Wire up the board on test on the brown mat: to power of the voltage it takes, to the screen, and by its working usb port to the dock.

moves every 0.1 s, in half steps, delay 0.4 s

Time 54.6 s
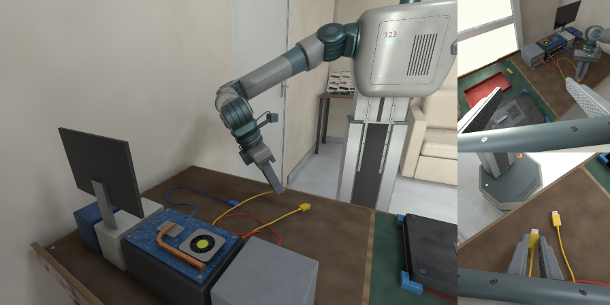C521 R532589398544590508518500402019e501527478 L616500355428564473456488589128e729505347

R514494458500548500500
R510494457498548499500
R502494460498548499500
R496494461498546499500
R492494461500546500500
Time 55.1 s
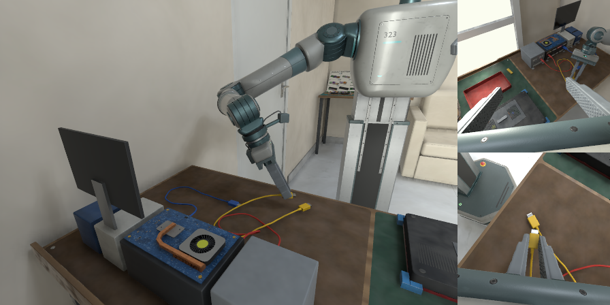C521 R536588389544590492482500402019e501529480 L616500355428564473456488589128e729505347

R486494463500548500500
R480494462500548500500e502500497
R476494461498548499500
R471494461498546499500
R470496463497546501500
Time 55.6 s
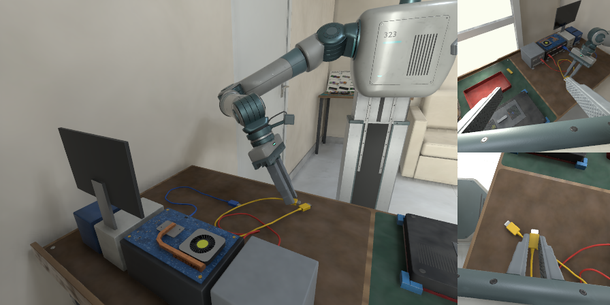C521 R536587381539589477449500414019e502530481 L616500355428564473456488589128e729505347

R467496465499548502500
R465496469499548502500
R464494471500548500500
R462494474500546500500
R461496476500546500500
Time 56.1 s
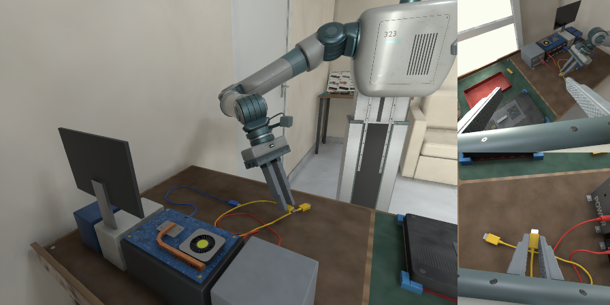C521 R531586372529589465423500437019e502530480 L616500355428564473456488589128e729505347

R459496479499548502500
R458496481499548502500
R456496485499548502500
R454496488500546500500
R451498493500548500500
